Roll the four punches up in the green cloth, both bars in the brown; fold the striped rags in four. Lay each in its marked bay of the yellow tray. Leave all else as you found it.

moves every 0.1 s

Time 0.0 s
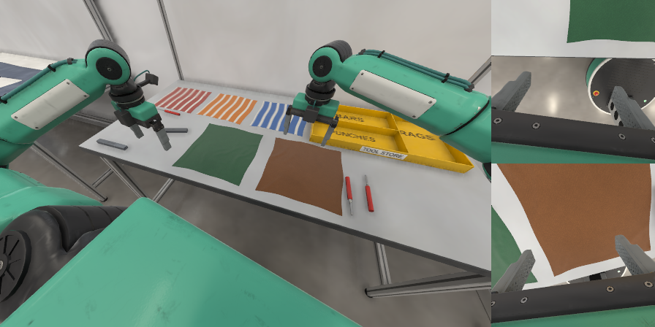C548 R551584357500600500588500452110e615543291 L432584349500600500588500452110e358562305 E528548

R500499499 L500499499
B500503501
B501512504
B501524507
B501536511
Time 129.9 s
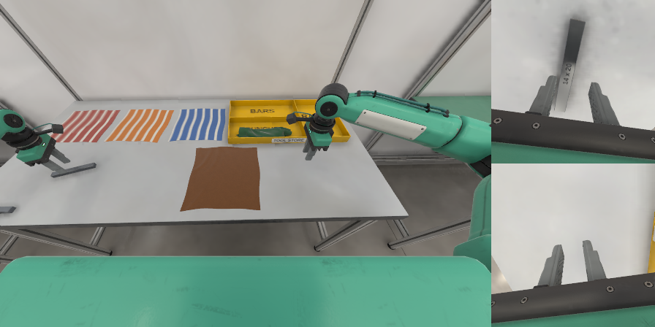C552 R561614353500600500499500600027e640562306 L329629350500600500535500406044e343560258 E500552

L501508504
L501507503501501500500
L501506501
L501506500
L501506500e501500506
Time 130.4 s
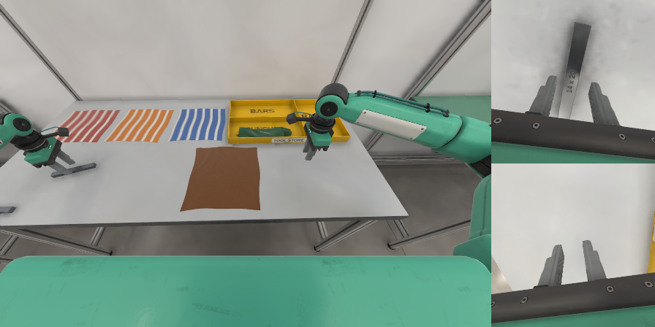C552 R561614353500600500499500600027e640562306 L329634352501600501533500406044e343561260 E500552

L500506500e501499506
L500505500
L501505500
hold
hold
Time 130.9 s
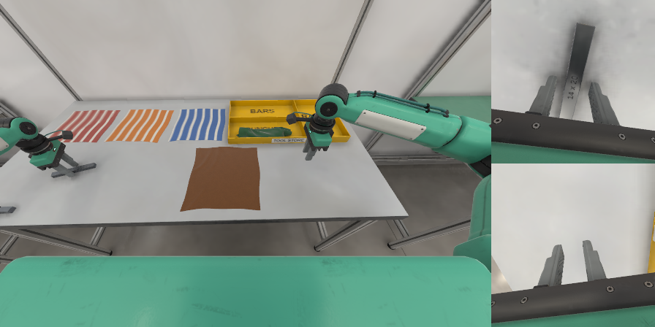C552 R561614353500600500499500600027e641562305 L328638352501600501533500406044e344561261 E500552

L501499499500500501460
L501499499500500501460
L501498499500501500460
L501498499500500500477
L501498499500500500500
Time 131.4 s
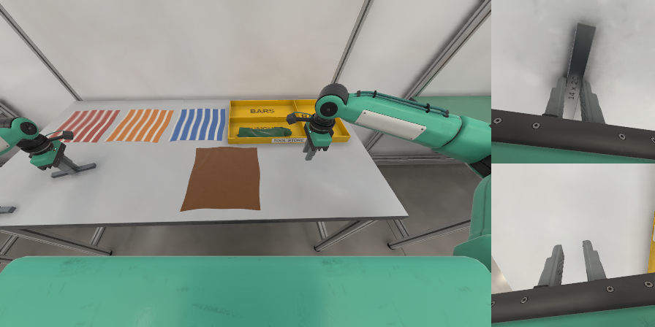C552 R561614353500600500499500600027e641562305 L329638352500600500533500406020e344561261 E500552

hold
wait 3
L501492499
L501486499
L502479499
L505473498
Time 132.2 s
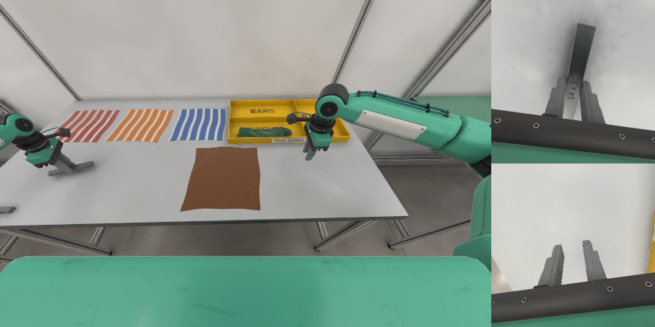C552 R561614353500600500499500600027e641562305 L329633352500600500533500405020e344560260 E500552

L513472497
L522476497500501500500
L533485497500502500500
L541492496500503500500
L546496494500503500500
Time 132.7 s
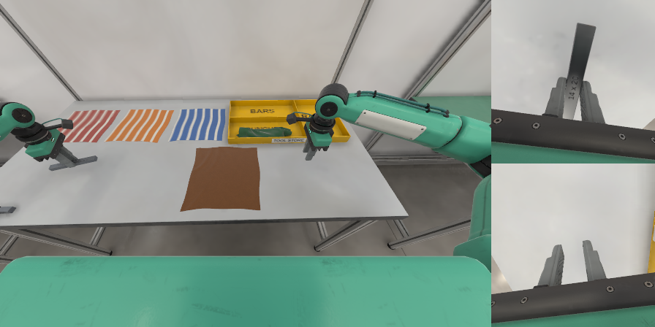C552 R561614353500600500499500600027e641562305 L343624350499600500530501405020e343558256 E500552

L548497494500503499500
L548498494500503499500
L548498495500503500500
L548498495499503500500
L548498494499503499500e502501512
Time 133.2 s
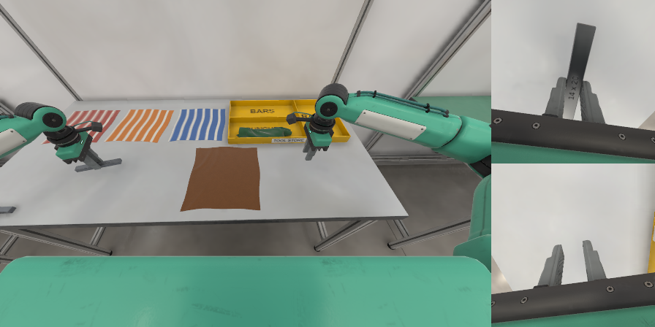C552 R561614353500600500499500600027e640562306 L368624347499600500525500403020e343559257 E500552

L548498494500503499500e503500514
L548498495500503500500e503501515
L548498495500503500500
L548498495
L548499494500502500500
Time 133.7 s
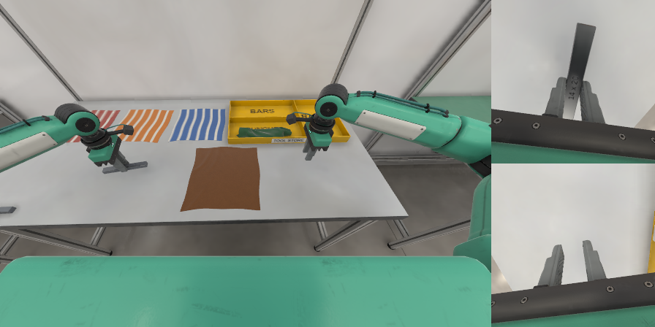C552 R561614353500600500499500600027e640562305 L394624344500600500520500402020e345560265 E500552

L548498494500503500500
L547498494500503499500
L547498495500503499500e511502529
L548498495500503500500
L548498494500503500500
